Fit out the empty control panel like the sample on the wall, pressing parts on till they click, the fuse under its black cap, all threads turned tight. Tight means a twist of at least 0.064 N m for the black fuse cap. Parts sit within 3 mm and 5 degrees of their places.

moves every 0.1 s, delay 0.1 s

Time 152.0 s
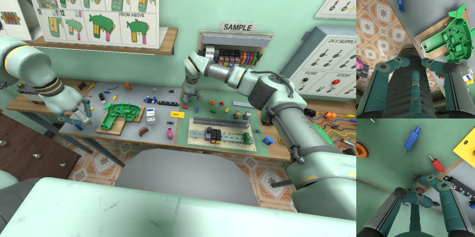C555 R518633379502598521401500511029t500526609i519508650m480508650e571570320 L412604320500600500512500599030t500523646i520488646m481489646e362548271 E507555

Rm517496495
Ri484496495
Ri484497495m517498495
hold
hold
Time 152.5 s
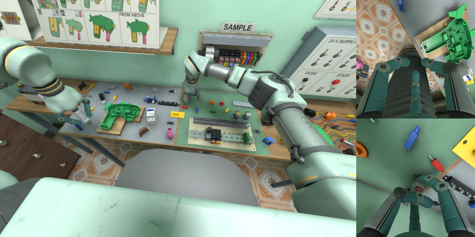C555 R518632379502598521401499511028t500526609i519507650m481507651e571570320 L412604320500600500512500599030t500523646i520488646m481489646e362548271 E507555

hold
R502492498
R502484497
R501471490
R502463480501499500500 L501498498
R509462462
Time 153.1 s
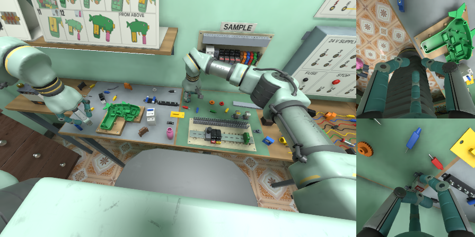C555 R519628377502598521401500511028t500526609i520507651m481507650e572567320 L412604320500600500512500599030t500523646i520488646m481489646e362548271 E507555

R519469446501499500500
R528476436
R532480433
R534483433499501500500
R534485433498501500500
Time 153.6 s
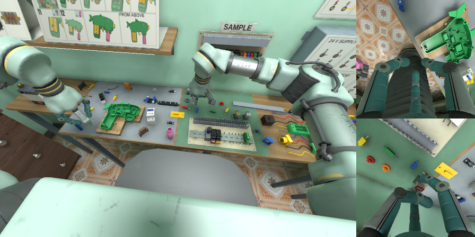C555 R528614353501597523400499509028t500526609i520508651m481506650e595558314 L412604320500600500512500599030t500523646i520488646m481489646e362548271 E507555

R534487434
R533489436498501500500
R529494443498501499500
R523500453
R514508470 L501499499
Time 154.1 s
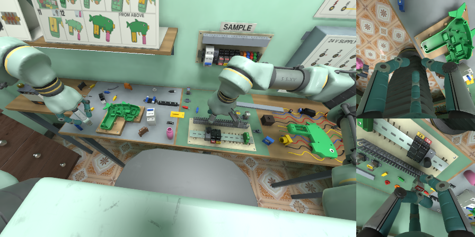C555 R541610327502598522401499511028t500526609i520508651m481506650e609557306 L412604320500600500512500599030t500523646i520488646m481489646e362548271 E507555

R507513485e506507495
R503511495499501500500 Le501497502
R501505499
hold
hold
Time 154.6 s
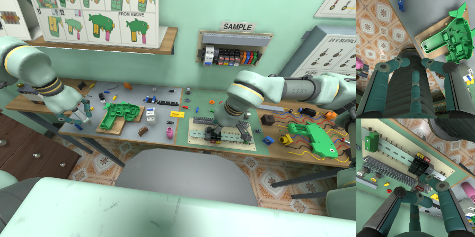C555 R545614320503598520401500512028t500526609i520508651m481506650e613558303 L412604320500600500512500599030t500523646i520488646m481489646e362547271 E507555

hold
hold
R499498500496497500500
R499498500493496499500
R499498500494496499500
hold
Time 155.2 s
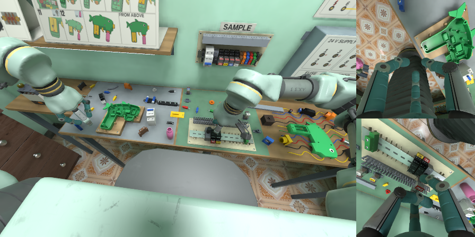C555 R544614320503599516400501509028t500526609i520508651m481506650e612558303 L412604320500600500512500599030t500523646i520488646m481489646e362547271 E507555

hold
hold
hold
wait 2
R501500500
hold
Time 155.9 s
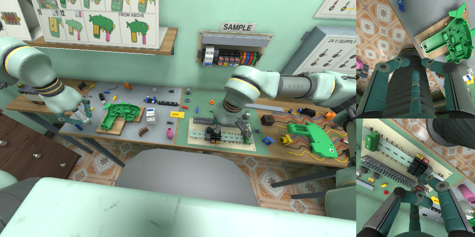C555 R544614320503599514400502507028t500526609i520508651m481506650e612558304 L412604320500600500512500599030t500523646i520488646m481489646e362547271 E507555

hold
hold
R501500499
R501503499
R501515499
R501526499
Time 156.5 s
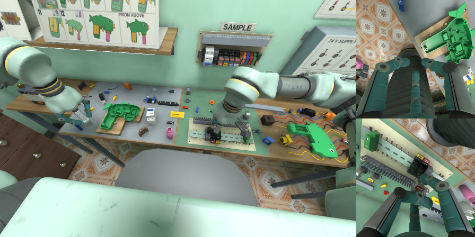C555 R544616320503599514400502507028t500526609i520508651m481506650e612559304 L412604320500600500512500599030t500523646i520488646m481489646e362547271 E507555

R501524498
R501512499501500500500
hold
hold
hold
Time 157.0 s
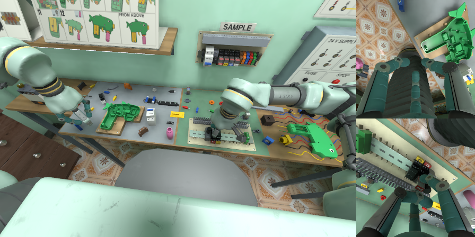C555 R544622320503599515400502508028t500526609i520508651m481506650e612564303 L412604320500600500512500599030t500523646i520488646m481489646e362547271 E507555

R500500498
R500501498
R501503498
R501503499
R501504499
R501504499
